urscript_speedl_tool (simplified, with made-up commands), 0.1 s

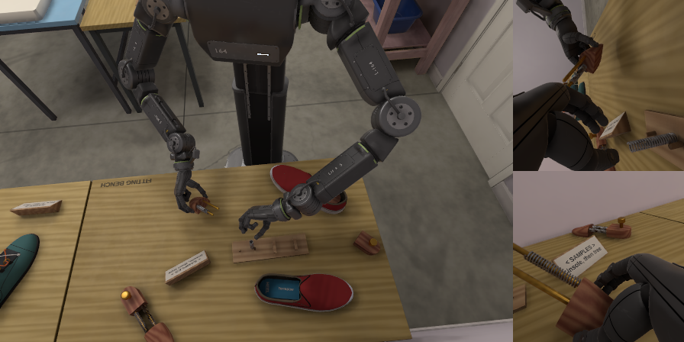R -222 851 368, 58 66 -48, -63 0 -77, 49, tips 12 8 104, 20 69 106, 5 70 105, -9 36 47, -18 35 43. L -46 812 256, -40 70 -59, 86 6 -51, 27, tips 13 -20 105, 20 -59 105, 5 -59 106, -9 -33 56, -18 -33 50. Base. Camera 918, -3 87 50, 100 4 0

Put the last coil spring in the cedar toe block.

right: speedl(in_tool([0.000, 0.000, 0.000, 0.00, 0.00, 0.00]), a=5)
right: rq_move(147)
right: set_thumb([0.000, 0.000, 0.000])
right: set_index([0.000, 0.000, 0.000])
right: set_middle([0.000, 0.000, 0.000])
right: set_ring([0.000, 0.000, 0.000])
right: set_little([0.000, 0.000, 0.000])
left: speedl(in_tool([0.023, 0.011, 0.017, -0.07, -0.03, 0.07]), a=5)
left: rq_move(169)
left: set_thumb([0.000, 0.000, 0.000])
left: set_index([0.000, 0.000, 0.000])
left: set_middle([0.000, 0.000, 0.000])
left: set_ring([0.000, 0.000, 0.000])
left: set_little([0.000, 0.000, 0.000])
set_base([0.000, 0.000, 0.00])
